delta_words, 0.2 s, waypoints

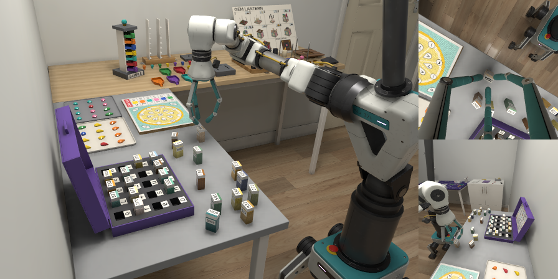R -14 514 1045, 1 100 0, 41 0 -91, 30, tips 0 -21 200, 18 10 199, -19 10 200. Base. Camera 594, 1 49 87, 100 -3 0

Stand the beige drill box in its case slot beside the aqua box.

R down 16 close 1t500500500i500500500m501500500 B500500500
